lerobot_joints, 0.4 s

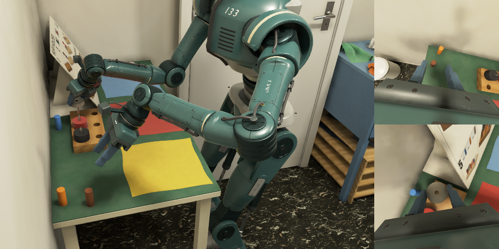R joints 31 -7 -12 80 -32 -96 -120, 572 -219 881, 33 -47 -82, -81 -58 0, 50. L joints 64 55 -78 114 -143 68 66, 535 222 953, 64 -2 -77, -1 -100 1, 47. Torso joints 438. Base. Camera 572 1035 1583, -27 -79 -55, -95 30 4
{"right_j1.pos": 31.1, "right_j2.pos": -6.5, "right_j3.pos": -11.9, "right_j4.pos": 79.9, "right_j5.pos": -31.6, "right_j6.pos": -96.2, "right_j7.pos": -119.8, "right_grip.pos": 46, "left_j1.pos": 64.4, "left_j2.pos": 54.5, "left_j3.pos": -78.2, "left_j4.pos": 114.1, "left_j5.pos": -142.6, "left_j6.pos": 67.6, "left_j7.pos": 66.2, "left_grip.pos": 42, "t1.pos": 437.7, "forward.pos": 0.0, "left.pos": 0.0, "turn_left.pos": 0.0}

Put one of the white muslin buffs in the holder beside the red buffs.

{"right_j1.pos": 30.5, "right_j2.pos": -6.4, "right_j3.pos": -12.0, "right_j4.pos": 79.6, "right_j5.pos": -31.6, "right_j6.pos": -95.5, "right_j7.pos": -119.2, "right_grip.pos": 42, "left_j1.pos": 64.4, "left_j2.pos": 54.5, "left_j3.pos": -78.2, "left_j4.pos": 114.1, "left_j5.pos": -142.7, "left_j6.pos": 67.5, "left_j7.pos": 66.2, "left_grip.pos": 42, "t1.pos": 437.7, "forward.pos": -0.1, "left.pos": 0.0, "turn_left.pos": 0.0}
